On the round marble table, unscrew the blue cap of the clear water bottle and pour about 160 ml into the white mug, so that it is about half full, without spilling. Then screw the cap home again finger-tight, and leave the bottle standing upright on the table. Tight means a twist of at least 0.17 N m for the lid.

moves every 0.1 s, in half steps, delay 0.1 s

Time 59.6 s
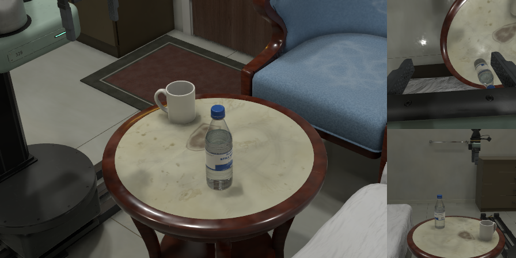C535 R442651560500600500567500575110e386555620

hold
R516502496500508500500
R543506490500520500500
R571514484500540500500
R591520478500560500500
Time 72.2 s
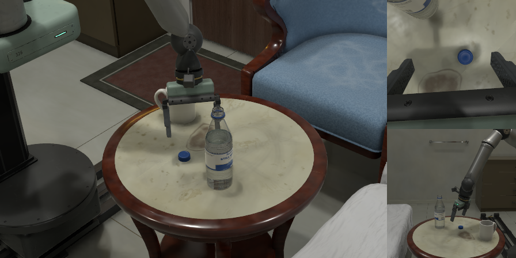C535 R493728570503594466400500490110e442600610

R538458491446514497500e542532618
R538460491447512499500e538548603
R537466489448512501500
R535468490446512502500
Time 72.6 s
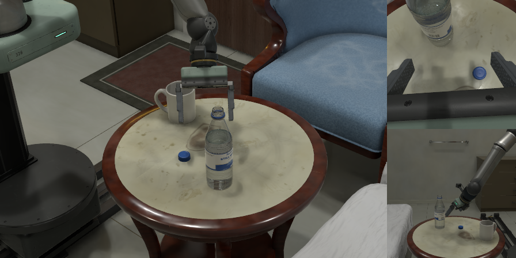C535 R501719568499575433400500500110e451605635

R530472488446512502500
R527478487449512503500
R520486487455512504500
R515492485462510505500
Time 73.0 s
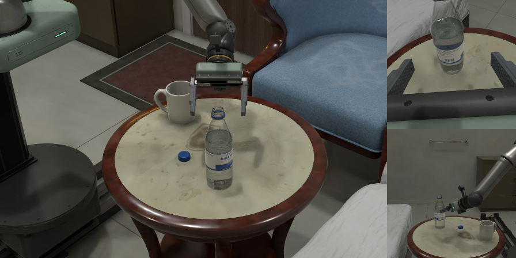C535 R508712566491544411400500510110e457623648

R508498485471506505500
R502502487480504504500
R500502491489502501500
hold
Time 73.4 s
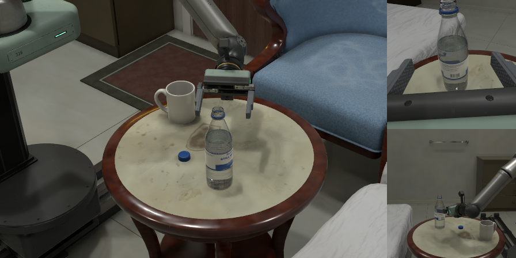C535 R510712563485523404401500516110e459638650

R499500498498500501500
hold
R500500500500500500500
R499502498
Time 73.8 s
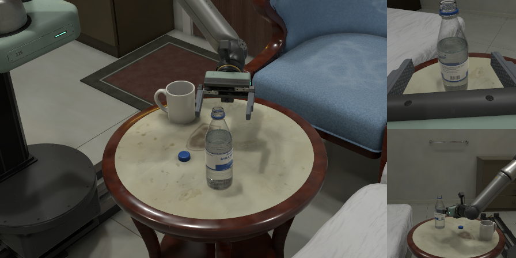C535 R510712562484521403401500516110e459639649

R498512488
R496524472
R492536456
R491542446
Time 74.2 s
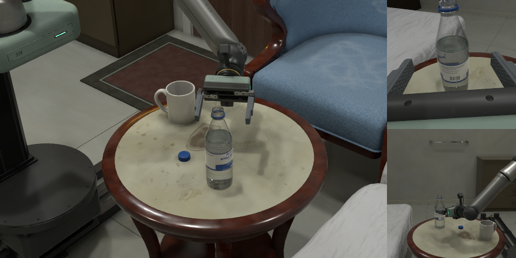C535 R510714559484521404401500516110e459642647

R491542441
R492538443500500500475
R491530450
R493522458
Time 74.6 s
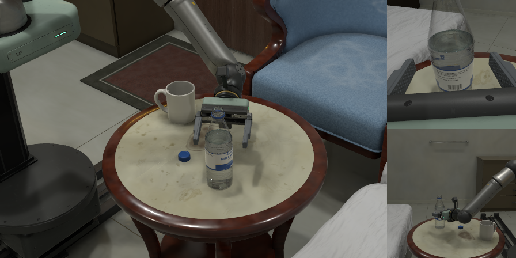C535 R508723547484521404401500516089e459651639

R495514466
R496508475
R498504488
hold
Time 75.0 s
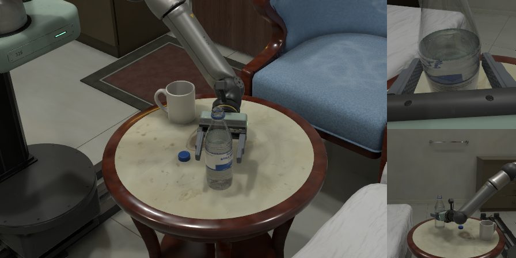C535 R506727539484521404401500516085e459655633

hold
R500498500500500500460
R500498500500500500460
R500500500500500500460
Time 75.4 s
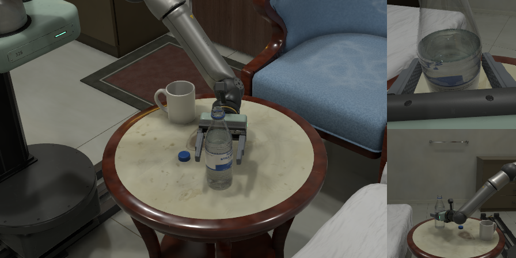C535 R506727539484521404401500516073e458655633

R500500500500500500490
R500500500500500500490
R500500500500500500490
hold
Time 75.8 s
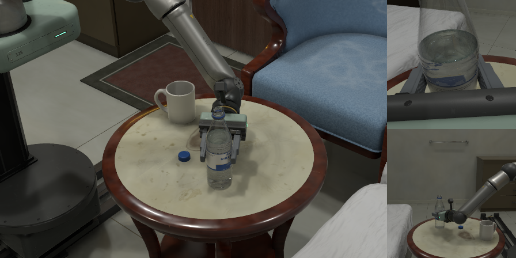C535 R506727539484521404401500516060e459655633

hold
hold
hold
R501484502
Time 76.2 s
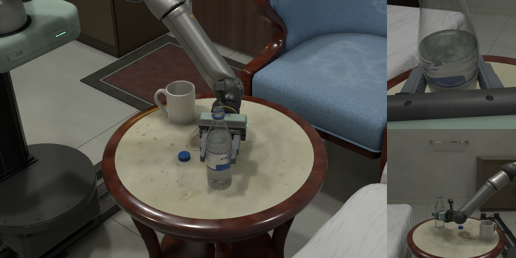C535 R506727539484521404401500516060e459655633

R502466504
R504446511499502498500
R506434524501504497500
R511430542502508487500
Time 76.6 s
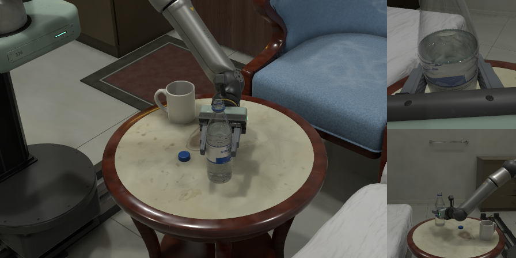C535 R507721540484521404401500517060e459649635

R514436556502510478500
R515452565501512472500
R515466569502512470500
R514478572502510470500
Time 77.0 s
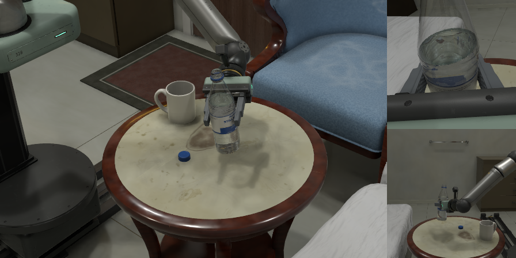C535 R509707551481525405404514523060e459636642

R512488573502510470500
R511496571502512470500
R510502569500510470500
R508508569500510470500
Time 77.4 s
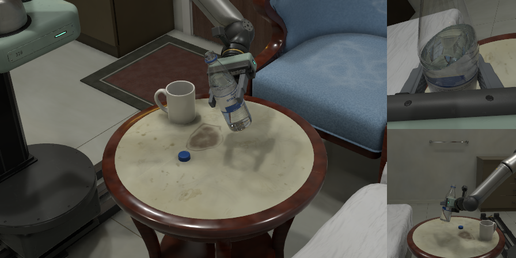C535 R512705567480531407412536531060e458631650

R508514569499510469500
R507518567497510470500
R505522568497510470500
R501526565497510470500
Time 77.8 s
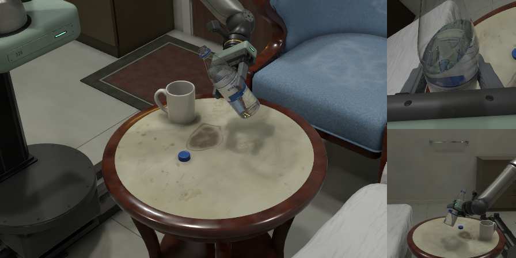C535 R514708582480534408425555537060e457632658

R499532562497508470500
R499538560497508470500
R495540557497508470500
R493544549495508471500
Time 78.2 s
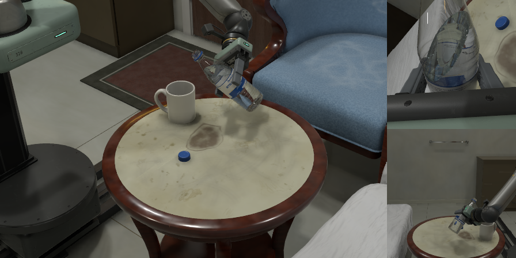C535 R514715596483537409443572540060e456636666

R490546540495508473500
R489538526497504481500
R491528512498502488500
R494516506500500491500
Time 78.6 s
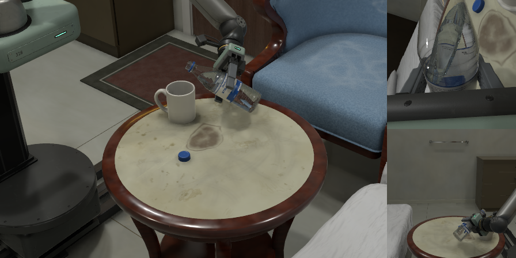C535 R512725605485536408459583539060e455643672

hold
R500496500500500500500
hold
hold
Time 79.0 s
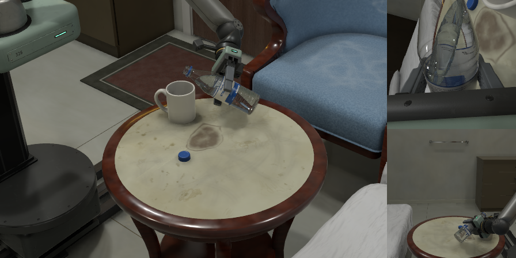C535 R511727606486537408462584539060e454644673

R504496500498500488500
R511494499495500478500
R511492499495500473500
R509494500496500472500
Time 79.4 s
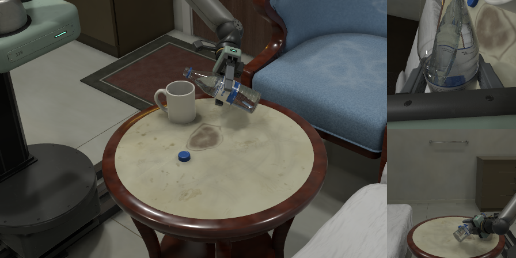C535 R512726605489536407469587538060e454644675

R507492501495500473500
R506492499494500476500
R504488500496500480500
R503486501498500483500
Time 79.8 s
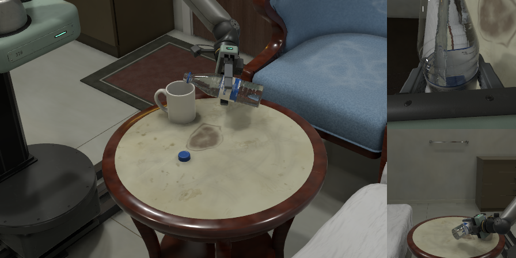C535 R514725605496534406487593534060e452644679

R500490500
R500494500498500496500
R500494500498500496500
hold
